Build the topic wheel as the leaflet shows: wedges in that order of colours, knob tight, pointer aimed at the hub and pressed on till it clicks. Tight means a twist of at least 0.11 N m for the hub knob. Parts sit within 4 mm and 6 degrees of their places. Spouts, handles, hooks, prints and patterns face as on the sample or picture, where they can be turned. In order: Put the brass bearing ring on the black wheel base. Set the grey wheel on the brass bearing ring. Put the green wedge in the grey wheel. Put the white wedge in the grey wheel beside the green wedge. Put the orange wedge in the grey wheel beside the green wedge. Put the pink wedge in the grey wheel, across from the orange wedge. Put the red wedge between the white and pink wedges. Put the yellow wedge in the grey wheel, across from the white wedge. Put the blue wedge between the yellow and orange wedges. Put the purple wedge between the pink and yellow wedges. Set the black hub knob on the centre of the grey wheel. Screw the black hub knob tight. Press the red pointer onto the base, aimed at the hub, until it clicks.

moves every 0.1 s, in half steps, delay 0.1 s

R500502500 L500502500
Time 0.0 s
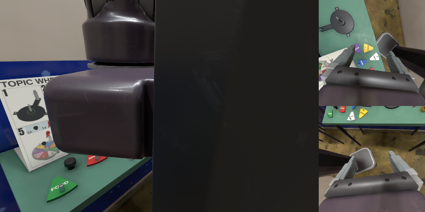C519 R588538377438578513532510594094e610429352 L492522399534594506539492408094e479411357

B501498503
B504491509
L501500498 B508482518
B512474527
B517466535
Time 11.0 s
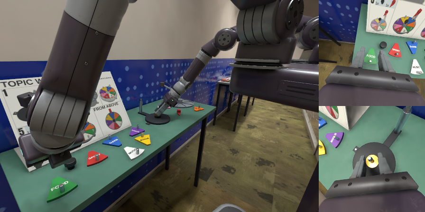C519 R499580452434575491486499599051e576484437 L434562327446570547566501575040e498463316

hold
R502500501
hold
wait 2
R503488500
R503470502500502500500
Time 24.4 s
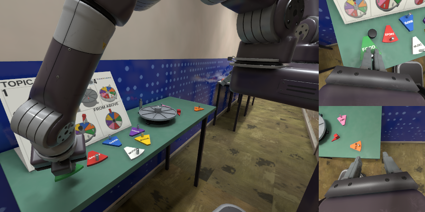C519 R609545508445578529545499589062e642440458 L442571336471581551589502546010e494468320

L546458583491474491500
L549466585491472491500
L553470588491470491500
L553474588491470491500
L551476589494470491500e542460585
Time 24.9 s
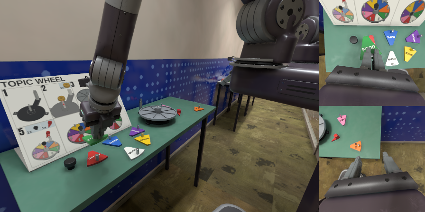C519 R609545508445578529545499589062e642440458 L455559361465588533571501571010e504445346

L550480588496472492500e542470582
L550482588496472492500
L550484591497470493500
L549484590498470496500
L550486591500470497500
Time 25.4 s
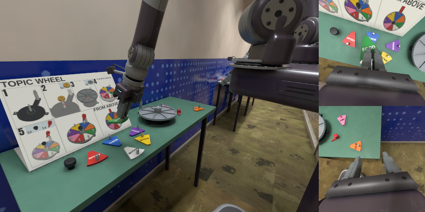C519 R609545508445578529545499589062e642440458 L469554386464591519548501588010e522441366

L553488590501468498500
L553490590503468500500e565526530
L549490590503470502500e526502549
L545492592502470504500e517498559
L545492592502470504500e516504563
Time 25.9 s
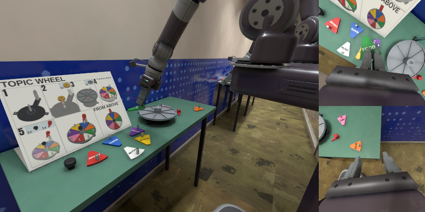C519 R609545508445578529545499589062e642440458 L484550411460591509521500598010e540447376

L546492593503470507500e515508568
L546496590501468508500e517514572
Re499500502 L546500590500468510500e523530571
L547502591500470510500
L547506591499470512500
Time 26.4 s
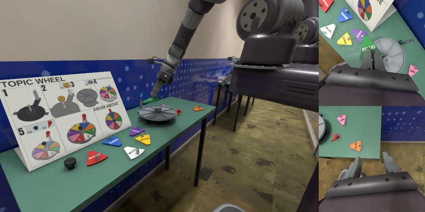C519 R609546508445578529545499589062e642440458 L497549437453588495490500600010e545453395

L547510588499470512500
L548520587498472513500
L546528583498474513500
L540542574498476513500
L533554563497478510500
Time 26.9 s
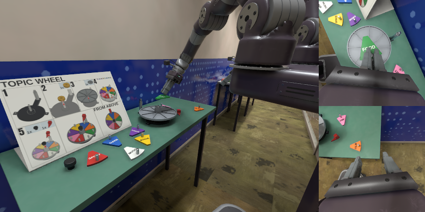C519 R609546508445578529545499589062e642440458 L510554461447582479463500593010e553475417

L522562541498486506500
L512566521499494504500
Re499500502 L503552507e503544517
L497534500502500501500
L497516500
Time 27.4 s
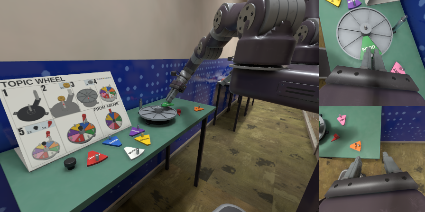C519 R609546508445578529545499589062e642440459 L515568469446579471454500589010e555494424

L498508499
hold
hold
hold
hold
hold
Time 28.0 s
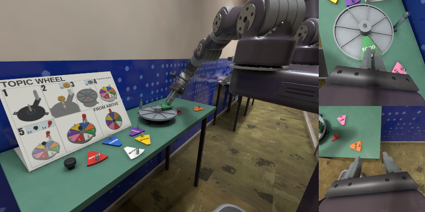C519 R609546508445578529545499589062e642440459 L515570469446579472454500589010e554495424

L497500498
L495500496
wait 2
L501500498
hold
L497502500
L493504503
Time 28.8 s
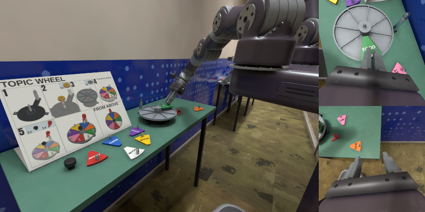C519 R609546508445578529545499589062e642440459 L514570469446579472454500589010e554495424

L493508500
L497512498502502501500
L500514497
L501516498
L501512498
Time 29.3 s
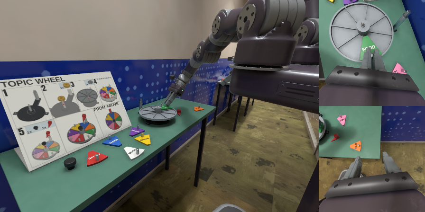C519 R609546508445578529545499589062e642440459 L513573470445579473455499589010e554498424

L500506500501500498530
hold
L500502497500500500500
L500500497
hold
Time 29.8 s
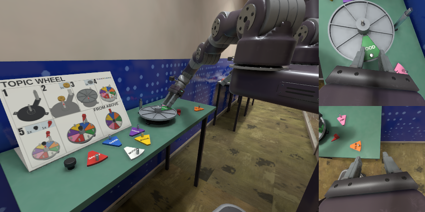C519 R609546508445578529545499589062e642440459 L513574470445579473455499589040e554499424

hold
L500486497
L499472494501502498500
L495458484505508494500
L492448470505514489500
Re501500498 L490448456506518485500e483376465
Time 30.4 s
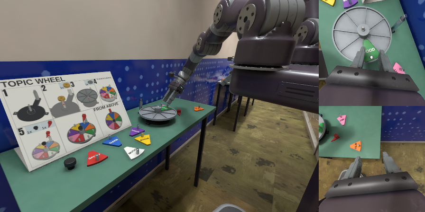C519 R609546508444578529545499589062e642440459 L512567468446581477459498591040e553489423

L487462443505524479500
L484476437505528476500
R500502497 L484488434505530476500
L484494434504530478500
L485500432502530480500
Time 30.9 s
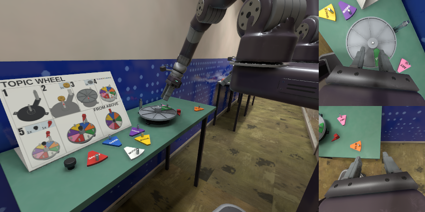C519 R609546508444578529545499589062e642440459 L508559450461592496486499599040e546457407

L483502431501530481500
L481506427500532480500
L481510424497534483500
L479512423498534489500
L479514420499536492500
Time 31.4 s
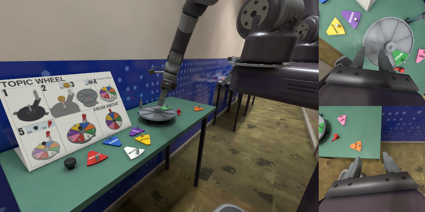C519 R609546508444578529545499589062e642440459 L502560431475597506517499599040e536447395

L478516418497538493500
L475516418498538499500
L474518420500536503500
L474518420504536508500
L475518422506534512500
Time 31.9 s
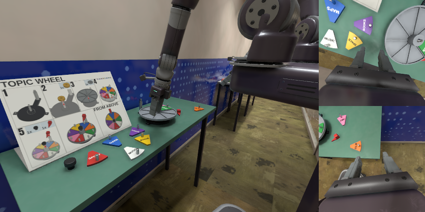C519 R609546508444578529545499589062e642440459 L496564411479597513547499588040e529446385

L475518425508534513500
L477518429509534514500
L475516432511532515500
L474516434514530518500
L477516436515530516500
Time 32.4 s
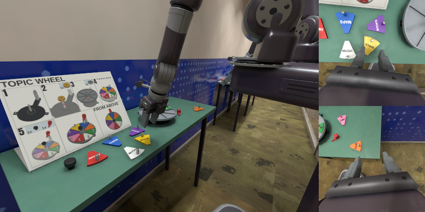C519 R609546508444578529545499589062e642440459 L489569391473592530573499568040e529452366

L479516440517528515500
L479516443519528514500
L481518444519528514500
L483518448519524511500
L487518456517520510500
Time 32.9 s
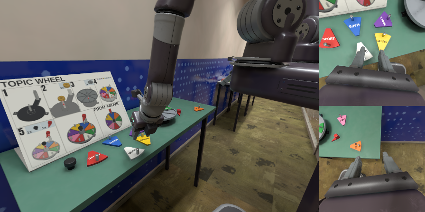C519 R609545508444578529545499589062e642440459 L483574373473579554590500544040e516462343

L492518470513514507500
L495516484506508502500
L497512493502504501500
hold
hold
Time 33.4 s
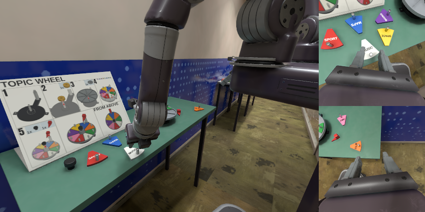C519 R609545508445578529545499589062e642440458 L482577369475575561593501537040e513467337

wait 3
L503502500
hold
hold
L500506500
L499520504
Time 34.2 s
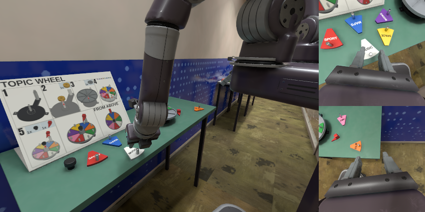C519 R609545508445578529545499589062e642440458 L482577369475575561593501537040e513468337

L497532508500498500500
L497536508
L498532506500500500460
L499520502
L500508500
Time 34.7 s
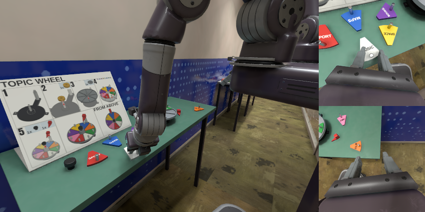C519 R609545508445578529545499589062e642440458 L481585370475575561593501537010e512475338

hold
hold
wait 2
L503488500
L503470500
L503442502498498499500
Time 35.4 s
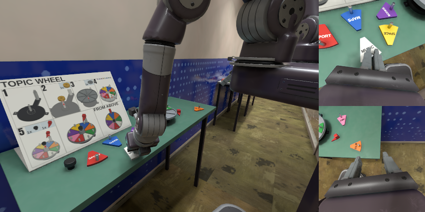C519 R609545508445578529545499589062e642440458 L482583370475575561593501537009e513472338

L511420505495496496500
L522406511489496495500
L531404515483492493500
L545412523478488489500
L556426528476486485500
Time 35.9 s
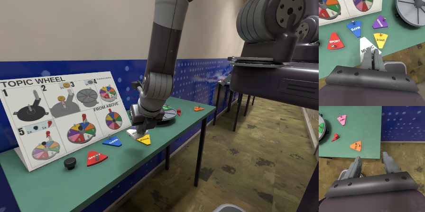C519 R609546508445578529545499589062e642440458 L487560373474582550590502543009e524444347

L560440536473482483500
L564454544474480481500
L569466555476478482500
L570476568479478485500
L565486581487476488500e525474568
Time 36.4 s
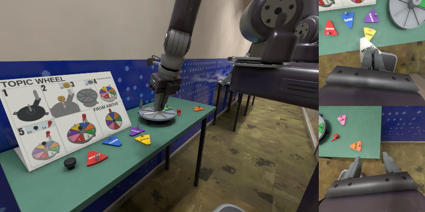C519 R609546508445578529545499589062e642440458 L505546385481595525580501559009e538426363

L556494593495476494500e530492561
L546500600503476500500
L538504604508478506500
L530506608515480511500
Re499500502 L522510610517480515500e537550524
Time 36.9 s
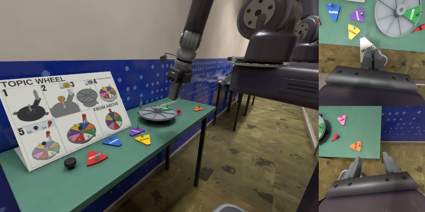C519 R609546508445578529545499589062e642440458 L518545412477595519566501575009e550431373

L513514611518480520500
L509520613518482523500
L507526609520484527500e521566560
L506536604520484527500
L505552595518486523500
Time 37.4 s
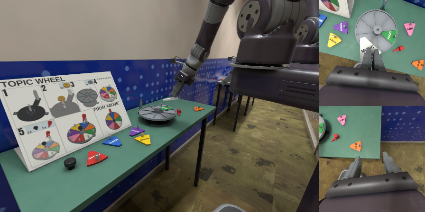C519 R609545508445578529545499589062e642440459 L521550441454585527551501586010e557449387

L504566580515490521500e515580585
L502572551511494515500
L503570527507498507500
L501552508505500504500
L502530501
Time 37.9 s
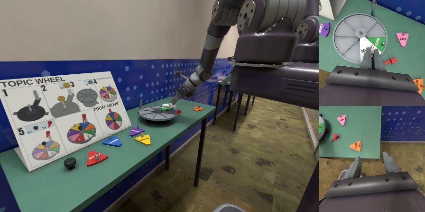C519 R609546508445578529545499589062e642440459 L521567456441576529544499590010e559468401

L501516498
hold
hold
hold
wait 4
L500504500
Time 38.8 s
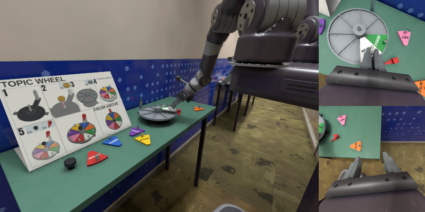C519 R609546508445578529545499589062e642440459 L522570457441575530544499590010e559469401

L500506500
L501508498500502500500
L501512498
L500516497
L500516497
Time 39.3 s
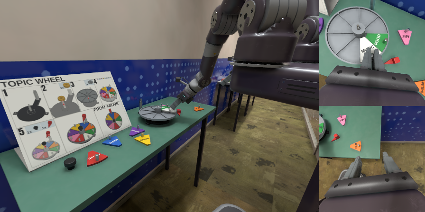C519 R609546508445578529545499589062e642440459 L522573457442575530545499589010e559472402

L501510498500500500500
L501506498500500500530
hold
hold
hold
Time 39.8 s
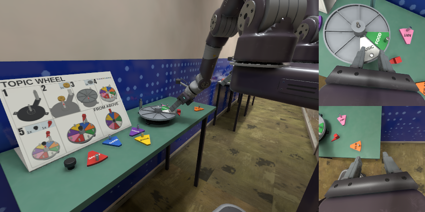C519 R609546508445578529545499589062e642440459 L522574457441575530545499589040e559473402

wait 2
L500488500
L505474504500502500500
L517458515500506500500
L533448529500512503500
L554456549500522503500
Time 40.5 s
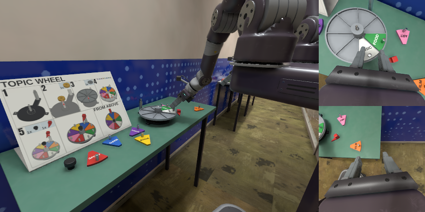C519 R609546508445578529545499589062e642440459 L524567459442575533548499588040e561466402

L569478562500528503500
L574496568502532501500
L577508571502532501500
L577516571503532502500
L580522570504534501500
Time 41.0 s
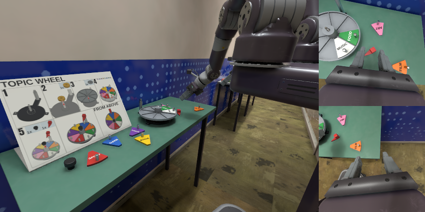C519 R609546508445578529545499589062e642440459 L541563475450573546567500574040e568467405

L578526569504532501500
L577528568504532501500
L576528565503532500500
L573530563503530500500
L560530551504526501500
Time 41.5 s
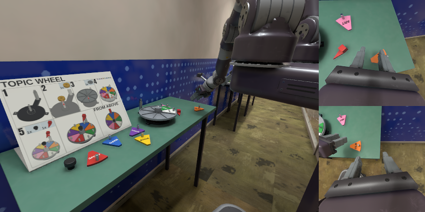C519 R609546508445578529545499589062e642440459 L565570496466571561587500549040e576481414

L546528538503520500500
L528524523503512500500
L512518511503506500500
L503512502
L500506500500502500500
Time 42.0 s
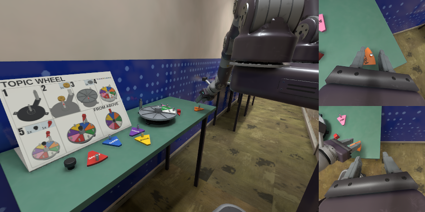C519 R609546508445578529545499589062e642440459 L574576504474570566593500537040e578489416

hold
hold
hold
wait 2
L499518502
L498534506500500497500
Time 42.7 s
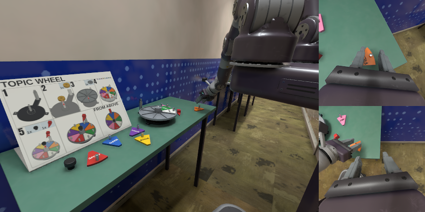C519 R609546508445578529545499589062e642440459 L574577504474570567593500536040e578490416

L498538506
L498530503501498498460
L497518500
L498508499
hold
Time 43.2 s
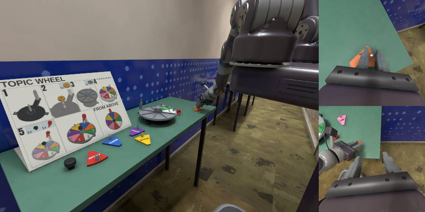C519 R609546508445578529545499589062e642440459 L573584505474570566593499537010e578497417

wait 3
L498490496
L492476494500498500500
L470458490500492500500
L447448481500486500500
L427448472500480500500
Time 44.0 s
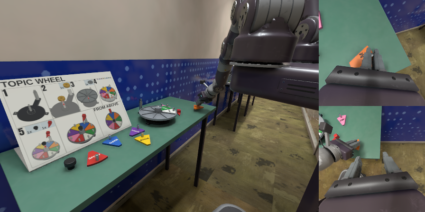C519 R609546508444578529545499589062e642440459 L569577504472570565591498541009e575488416

L411454465499474502500
L403462464499472502500
L401470463499472502500
L398474460500472500500
L398476460500472500500
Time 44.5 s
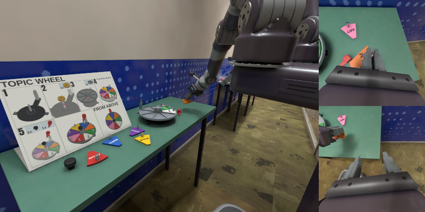C519 R609546508444578529545499589062e642440459 L544567495458571557580499560009e565476413

L398478460500470500500
L399482459499470502500
L399486459500470503500
L399490462502470501500
L401498460500470500500
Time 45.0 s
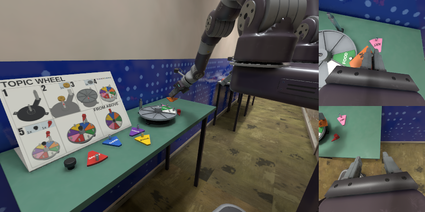C519 R609546508444578529545499589062e642440459 L516562485444570544561498580009e554472411

L405510461499472502500
L428526470499480502500
L451536479500486500500
L475532487
L492522494
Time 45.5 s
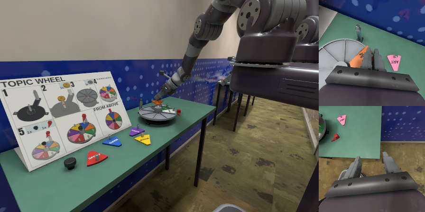C519 R609546508445578529545499589062e642440459 L496567477437571532544499590009e546478412

L501512498
hold
hold
hold
L501504498500498500500
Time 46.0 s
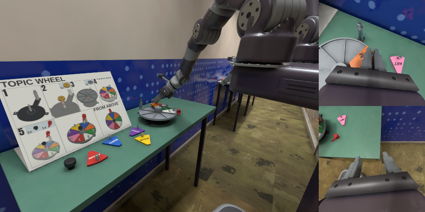C519 R609546508445578529545499589062e642440459 L496569477437571532544498590009e546479412

L503506500
L503510500
L502514497
L502516497
L501516498
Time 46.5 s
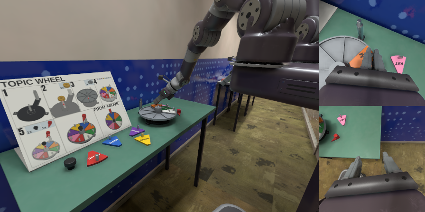C519 R609546508445578529545499589062e642440459 L497572477437571531543499590009e546482413

L501512498
L500504500500500500530
hold
L500504497
hold
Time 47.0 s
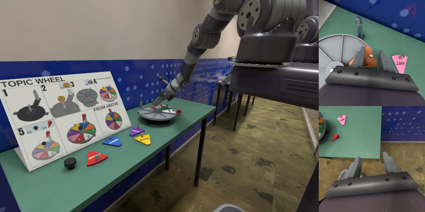C519 R609546508445578529545499589062e642440459 L497574477437571531543499590039e546483413

hold
hold
L500488500
L502472501
L504456508500508500500
L506450519500518500500
